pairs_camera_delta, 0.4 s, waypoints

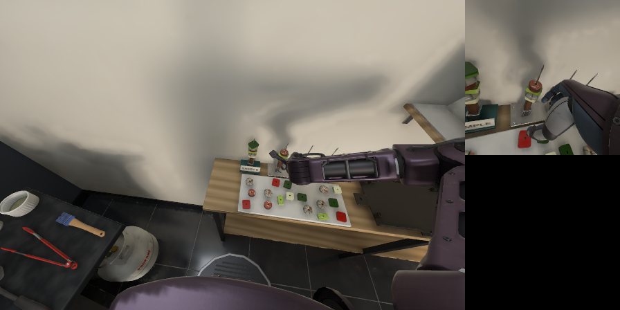R 199 41 608, -22 37 90, 71 -58 41, 34, tips 13 8 104, 12 71 105, 5 37 59, -8 34 52, -18 34 47. Base. Head 8 52. Camera 642, 0 -62 -79

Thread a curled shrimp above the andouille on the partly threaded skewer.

position x=-78 y=+49 z=+28 rotation rx=-0.5 ry=-9.9 rz=-12.7 grip=+1 thumb thumb_x=+0 thumb_y=-1 thumb_z=+0 index index_x=+0 index_y=+1 index_z=+0 middle middle_x=+0 middle_y=-1 middle_z=+3 ring ring_x=+0 ring_y=+0 ring_z=+2 little little_x=+1 little_y=+0 little_z=+2 | base forward=+0 left=+0 turn_left=+0.0
